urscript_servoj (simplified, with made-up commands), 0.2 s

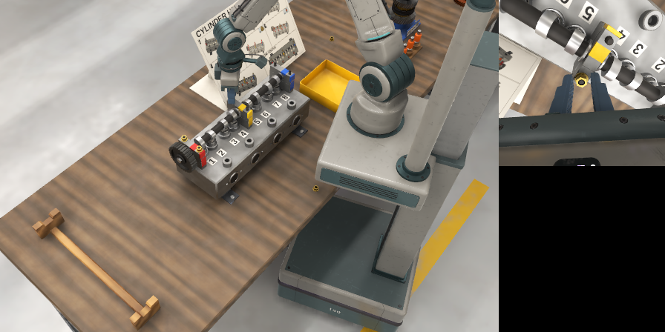R joints 28 31 50 121 -35 44 -153, 468 92 204, 0 -1 -100, -30 95 -1, 22. Torso joints 593. Base. Camera 25 1101 1312, 22 -57 -80, -93 -36 0
servoj([0.4910, 0.5384, 0.8753, 2.1062, -0.6073, 0.7722, -2.6745])
rq_move(204)
set_torso([0.593])
set_base([0.000, 0.000, 0.0000])

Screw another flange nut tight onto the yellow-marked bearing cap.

servoj([0.4899, 0.5370, 0.8748, 2.1067, -0.6060, 0.7714, -2.6703])
rq_move(241)
